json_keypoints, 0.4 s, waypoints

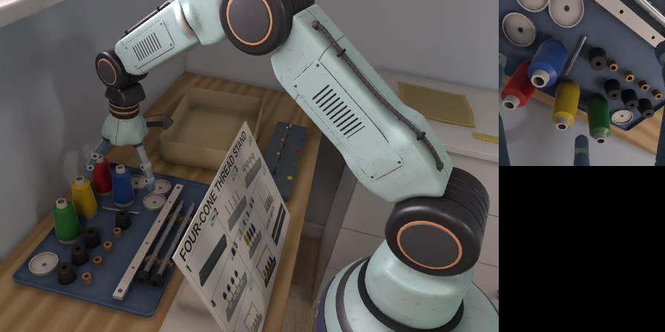R 575 -183 158, 5 0 -100, -8 100 0, 142, tips 0 -83 147, 71 40 147, -71 41 147. Base. Camera 185 462 751, 13 -78 -61, -96 -24 10
{"arm": {"points": [568.6, -183.1, 277.7, 580.8, -263.6, 158.0, 568.6, -101.9, 157.8], "thumb": [0.0, -82.8, 147.1], "index": [71.2, 40.4, 147.1], "middle": [-71.3, 40.9, 146.6]}, "base": [0.0, 0.0, 0.000]}

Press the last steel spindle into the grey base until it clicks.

{"arm": {"points": [568.6, -183.0, 277.7, 579.9, -250.6, 158.0, 569.6, -114.9, 157.8], "thumb": [0.0, -65.6, 146.6], "index": [54.1, 31.1, 146.3], "middle": [-54.0, 31.6, 146.1]}, "base": [0.0, 0.1, 0.000]}
